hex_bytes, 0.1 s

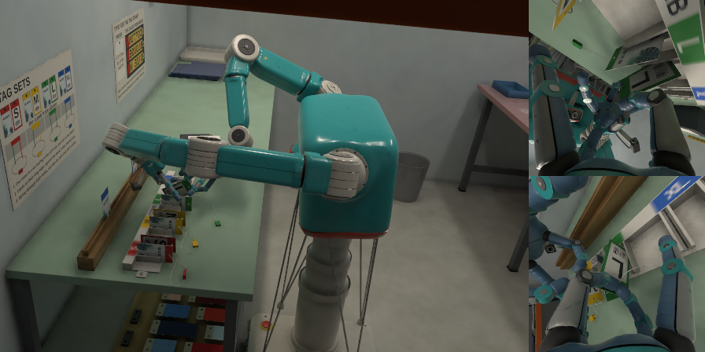R -171 723 1283, -69 64 -34, 68 73 -3, 0, tips 0 -5 111, 75 0 122, 0 7 111, -75 0 122. L -192 682 1259, 71 64 29, -67 74 4, 13, tips 0 13 111, 96 0 109, 0 -13 111, -96 0 109. Base. Camera 788, 4 46 89, 100 -8 0

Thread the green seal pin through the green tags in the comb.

800800800800800800FFF800800800800800800800800800800800800804809827800800800E65800800800800800800800800800800800800800800800
